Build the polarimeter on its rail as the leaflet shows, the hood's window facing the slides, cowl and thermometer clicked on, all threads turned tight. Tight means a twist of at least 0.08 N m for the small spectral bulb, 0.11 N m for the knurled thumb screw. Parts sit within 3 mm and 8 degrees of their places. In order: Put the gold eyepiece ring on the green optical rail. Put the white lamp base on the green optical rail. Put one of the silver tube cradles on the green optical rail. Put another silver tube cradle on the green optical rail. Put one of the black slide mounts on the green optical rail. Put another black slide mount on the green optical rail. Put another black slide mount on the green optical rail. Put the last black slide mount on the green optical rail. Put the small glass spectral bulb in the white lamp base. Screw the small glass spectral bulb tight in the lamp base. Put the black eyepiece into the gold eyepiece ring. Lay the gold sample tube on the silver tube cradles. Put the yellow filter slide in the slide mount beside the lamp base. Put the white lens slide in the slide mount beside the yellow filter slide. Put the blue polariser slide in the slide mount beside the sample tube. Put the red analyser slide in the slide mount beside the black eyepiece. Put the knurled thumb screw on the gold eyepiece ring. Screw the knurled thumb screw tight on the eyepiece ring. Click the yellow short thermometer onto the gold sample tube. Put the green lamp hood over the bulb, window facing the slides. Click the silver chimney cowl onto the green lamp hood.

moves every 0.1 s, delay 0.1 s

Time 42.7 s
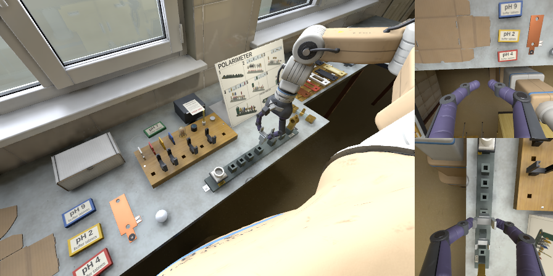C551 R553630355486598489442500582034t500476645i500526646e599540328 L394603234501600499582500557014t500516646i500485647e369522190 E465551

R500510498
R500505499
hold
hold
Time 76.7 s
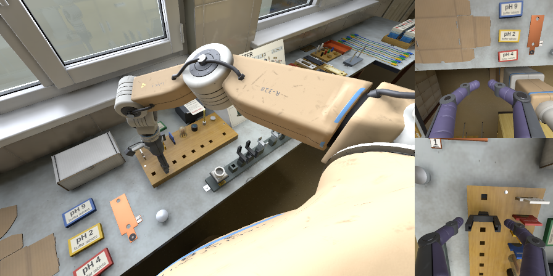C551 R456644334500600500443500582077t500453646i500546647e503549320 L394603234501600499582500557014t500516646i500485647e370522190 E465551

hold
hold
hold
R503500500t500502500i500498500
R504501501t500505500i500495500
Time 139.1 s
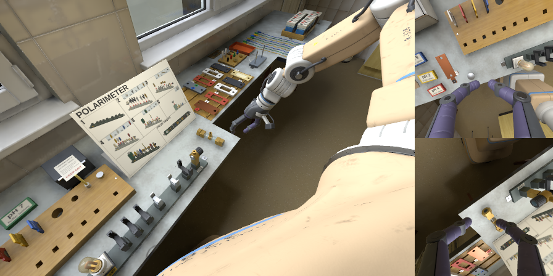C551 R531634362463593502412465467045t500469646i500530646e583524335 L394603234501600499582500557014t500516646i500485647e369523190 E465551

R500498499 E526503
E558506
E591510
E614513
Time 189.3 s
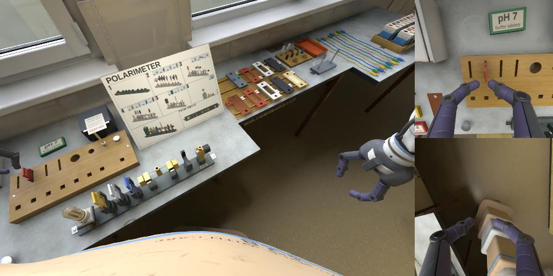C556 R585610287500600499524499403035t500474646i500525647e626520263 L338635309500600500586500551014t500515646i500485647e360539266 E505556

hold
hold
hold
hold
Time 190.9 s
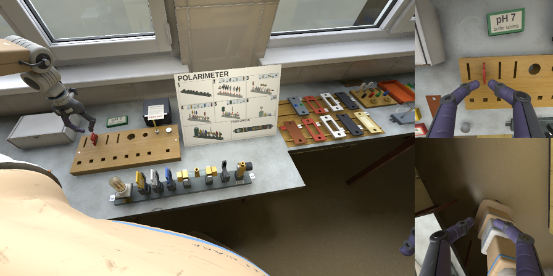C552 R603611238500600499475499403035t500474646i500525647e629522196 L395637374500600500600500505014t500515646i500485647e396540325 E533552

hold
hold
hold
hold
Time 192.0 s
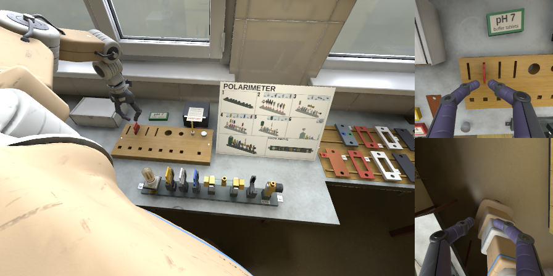C550 R603612222500600499461499408035t500474646i500525647e623522178 L417637387500600500600500490014t500515646i500485647e411541339 E541550

L501516500
L500516499
L500513498
L500509498
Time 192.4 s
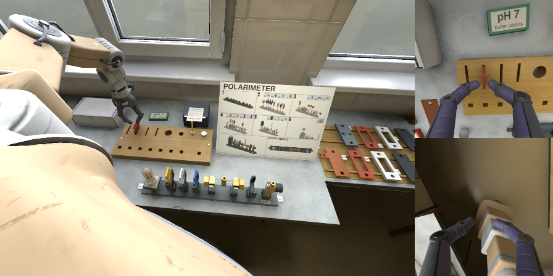C550 R603612222500600499461499408035t500474646i500525647e623522178 L417645387500600500600500490014t500515646i500485647e414544340 E541550

L500504499
hold
hold
hold
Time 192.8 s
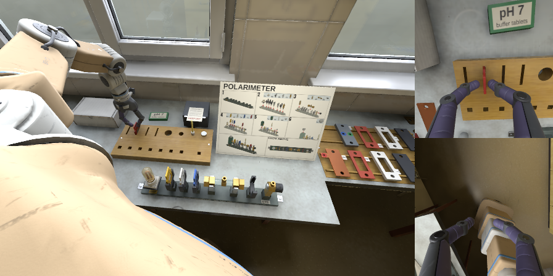C550 R603612222500600499461499408035t500474646i500525647e623522178 L417647387500600500600500490014t500515646i500485647e414545341 E541550

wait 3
L499497498
hold
L500498498
hold
Lt500495500i500506500
L501500498
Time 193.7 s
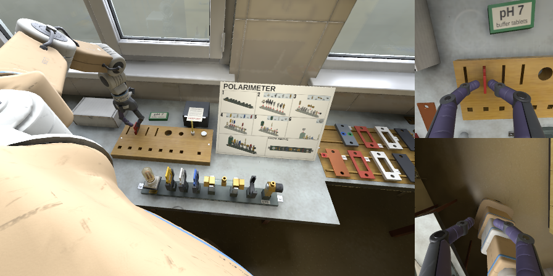C550 R603612222500600499461499408035t500474646i500525647e623522178 L417647387500600500600500490012t500514646i500486647e414545340 E541550

L501502498t500495500i500506500
Lt500495500i500506500
L500499498t500495500i500506500
Lt500497499i500505498
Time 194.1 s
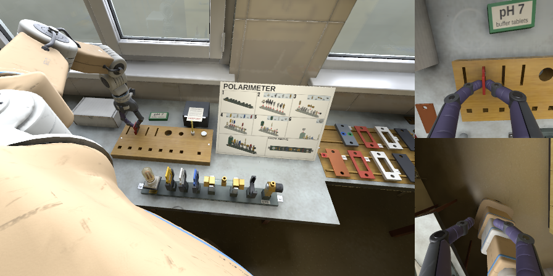C550 R603612222500600499461499408035t500474646i500525647e623522178 L417647387500600500600500490002t500509647i500491648e414545341 E541550

Lt500493496i500512493
Lt500489493i500519489
L500497498t500488494i500519490
L500493498t500487494
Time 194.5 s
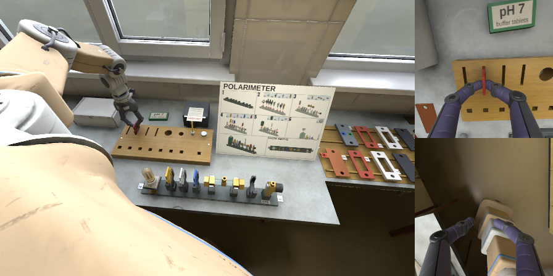C550 R603612222500600499461499408035t500474646i500525647e623522178 L417647387500600500600500490000t500509645i500492646e414545340 E541550

L500487498
L500478499
L501469498
L504462497
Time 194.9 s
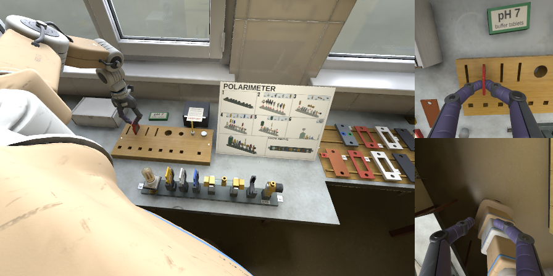C550 R603612222500600499461499408035t500474646i500525647e623522178 L417639387500600500600500490000t500508645i500492646e411542339 E541550

L508458493
L520459486499499501500
L531463479
L540470473
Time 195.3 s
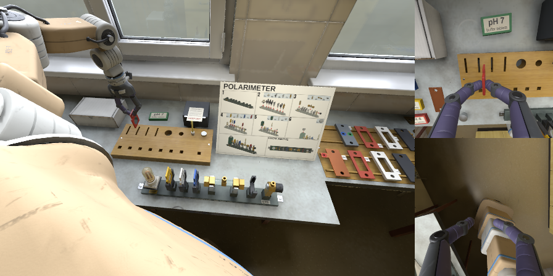C550 R603612222500600499461499408035t500474646i500525647e623522178 L427622381500600501600500491000t500508645i500492646e405537335 E541550

L545476470
L547480469
L547480469
L546481469
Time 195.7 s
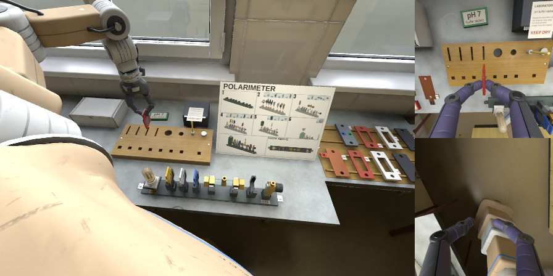C550 R603612223500600499461499408035t500474646i500525647e623522178 L446614369499600501600501491000t500508645i500492646e406534336 E541550

L546481469
L547481468e525478511
L548481467e531474511
L548484467e535472510
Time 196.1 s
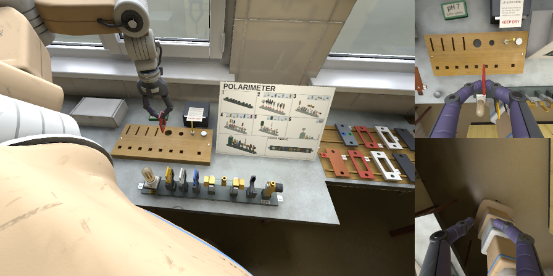C550 R603612223500600499461499408035t500474646i500525647e623522178 L466606356499600501600501491000t500508645i500492646e415525340 E541550

L548488467
L548493467
L549497467499501499500
L549501467
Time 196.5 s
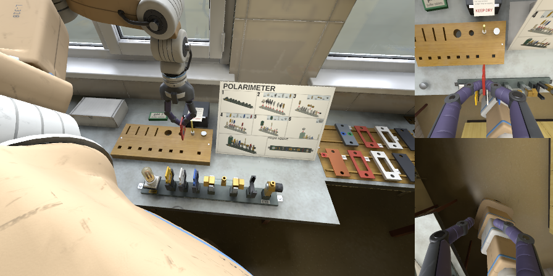C550 R603612223500600499461499408035t500474646i500525647e622522178 L483604345499600501600501490000t500508645i500492646e433517344 E541550

L548504467
L549507467e558495499
L548508468
L547508469
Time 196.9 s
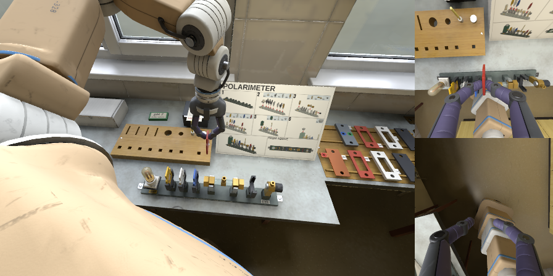C550 R603612222500600499461499408035t500474646i500525647e622522178 L504607332499600501600501490000t500508645i500492646e456515344 E541550

L546508469
L547508468
L546508469
L544508471
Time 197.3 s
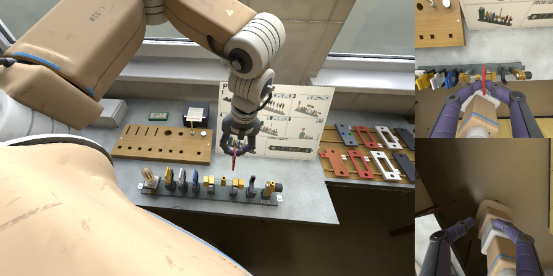C550 R603612222500600499461499408035t500474646i500525647e622522178 L526611318499600500600501490000t500508645i500492646e478518337 E541550

L539509474
L526513482
L513517491
L503516498
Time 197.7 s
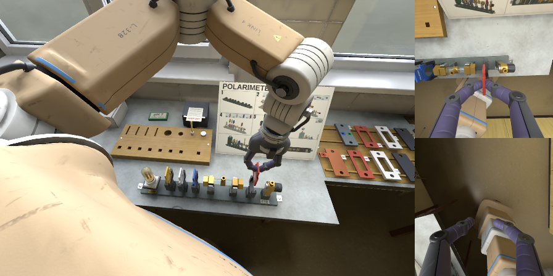C550 R603612223499600499461499408035t500474646i500525647e622522178 L536616312499600500600501490000t500508645i500492646e491523331 E541550

L499512499
L498505500
hold
hold
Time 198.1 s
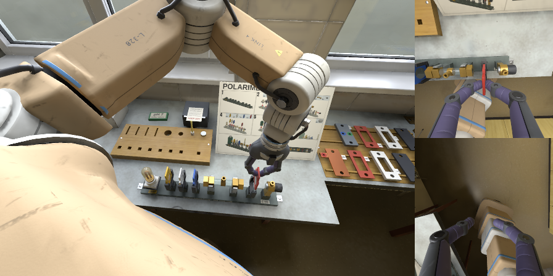C550 R603612222499600499461499408035t500474646i500525647e622522178 L536620311500600500600500490000t500508645i500492646e492525331 E541550

hold
L498499500
hold
L497499500
L497500501
L497500501
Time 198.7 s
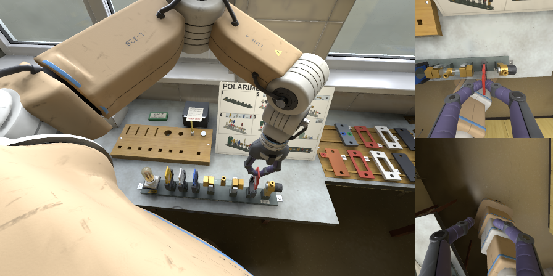C550 R603612223499600499461499408035t500474646i500525647e622522178 L536620312500600500600500490000t500508645i500492646e492525331 E541550

hold
hold
hold
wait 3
L500500499500500502500
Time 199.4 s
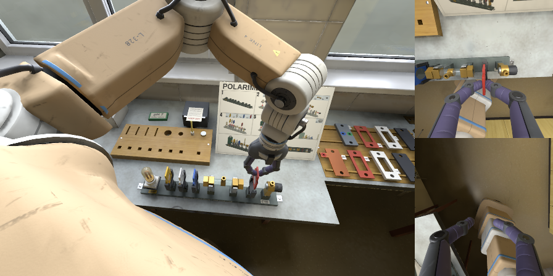C550 R603612223499600499461499408035t500474646i500525647e622522178 L535620312500600500600500490000t500508645i500492646e491525331 E541550

L502502498501499503500
L501504498
L499506499
L498508500e503504498
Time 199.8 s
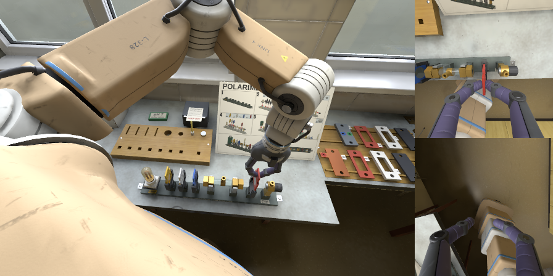C550 R603612223499600499461499408035t500474646i500525647e622522178 L536622311497600501600503491000t500508645i500492646e494527329 E541550

L498510500
L499511500
L499512500
L498512500
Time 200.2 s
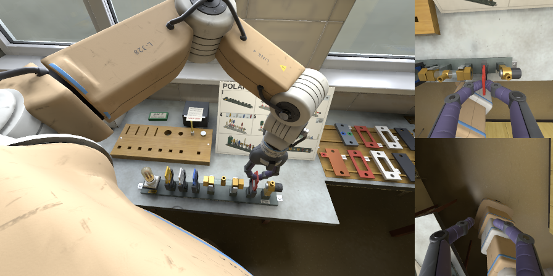C550 R603612223499600499461499408035t500474646i500525647e622522178 L536627311497600501600503491000t500508645i500492646e495529329 E541550

L498511500
L498506500
hold
hold
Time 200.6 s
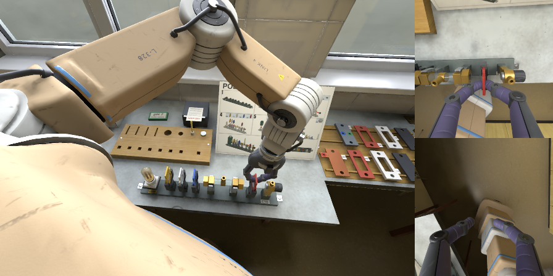C550 R603612223499600499461499408035t500474646i500525647e622522178 L536630311497600501600503491000t500508645i500492646e496532329 E541550

hold
L499498499t500494497i500510496
Lt500499500i500501500
Lt500502500i500498500
L498498500t500504500i500496500
L498494500t500511499i500490499
L498487500t500518500i500482500
